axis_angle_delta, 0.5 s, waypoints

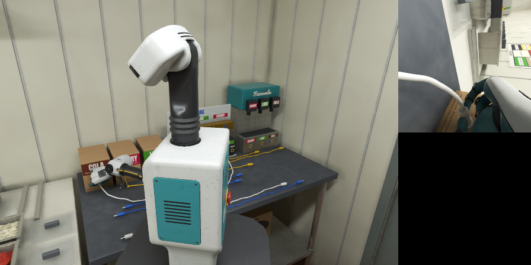R 592 -524 46, 47 -54 -70, 75 66 0, 4, tips 19 33 107, 20 59 108, 6 45 62, -10 43 56, -22 42 51. Base. Camera -130 497 753, 18 -92 -35, -98 -19 0

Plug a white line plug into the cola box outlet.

position: 0.3 -0.4 0.1; rotation: -0.78 -0.62 -0.01 2.5; gripper: 0.0; thumb: 0.1 1.8 -0.9; index: 0.2 -1.6 -1.0; middle: 0.0 0.0 0.0; ring: 0.0 0.0 0.0; little: 0.1 -0.1 0.0
base: 0.0 0.0 0.0
